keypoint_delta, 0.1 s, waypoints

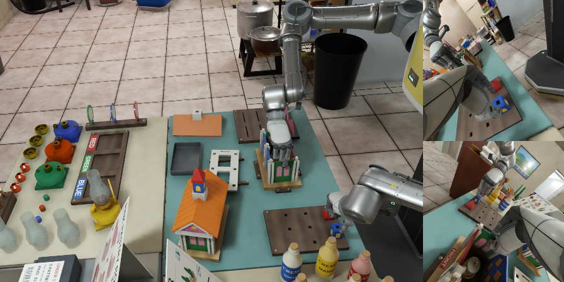R 200 898 951, 1 99 -16, 5 -16 -99, 0, tips 17 42 133, 18 60 136, 7 48 67, -11 47 60. L 337 931 716, 0 100 0, 7 0 -100, 22, tips 14 -24 134, 16 -77 135, 7 -47 80, -11 -44 71. Base. Camera 1008, -3 64 77, 100 5 0

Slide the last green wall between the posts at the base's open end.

R500486500499501508500498491t499491500i499509499m500500504r500498506 L500500500500500504500500495t501499500i500500500m500500500r500500500 B500499500
